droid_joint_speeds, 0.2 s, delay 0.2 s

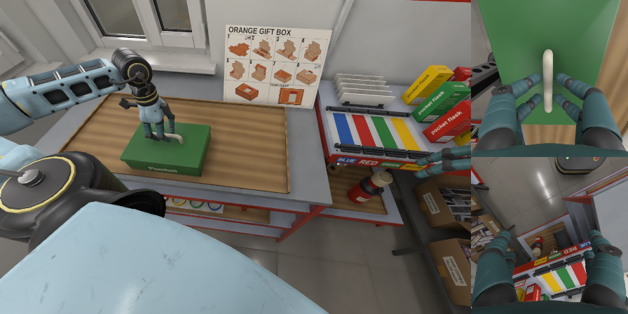R joints 88 51 -74 89 -91 105 128, 515 -276 208, 0 0 -100, 0 100 0, 112, tips 19 -66 131, 19 66 131, -19 66 131, -19 -66 131. L joints 87 107 -91 123 -90 87 41, 317 448 114, -1 -1 -100, 91 42 -2, 20, tips 19 17 130, 19 -20 131, -19 -19 131, -19 16 131. Torso joints 683. Base. Head 33 56. Camera 113 39 552, 47 30 -83, 54 -84 0

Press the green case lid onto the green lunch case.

[0.00, 0.00, 0.00, 0.00, 0.00, 0.00, 0.00, 0.00, 0.000, 0.000, 0.000, 0.000, 0.000, 0.000, 0.000, 0.000, 0.000, 0.000, 0.000, 0.000, 0.17, -0.04, 0.44, -0.05, 0.29, 0.54, 0.02, 0.46, 0.000, 0.000, 0.000, 0.000, 0.000, 0.000, 0.000, 0.000, 0.000, 0.000, 0.000, 0.000, 0.000, 0.000, 0.000, 0.00, 0.00, 0.00]
